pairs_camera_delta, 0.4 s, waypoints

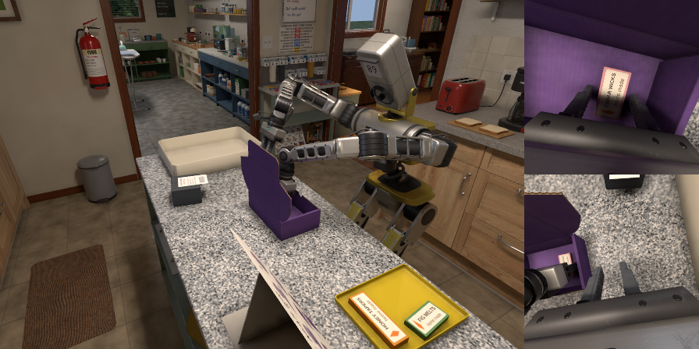R 6 -80 1280, -36 90 25, -47 -41 78, 30. L 57 120 1202, -17 91 37, -47 -41 78, 67. Base. Camera 1529, -1 -88 -47

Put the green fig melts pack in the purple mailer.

R: position x=+0 y=+0 z=-1 rotation rx=+0.6 ry=+0.1 rz=-0.6 | L: position x=+4 y=-15 z=-6 | base forward=+0 left=+0 turn_left=+0.0
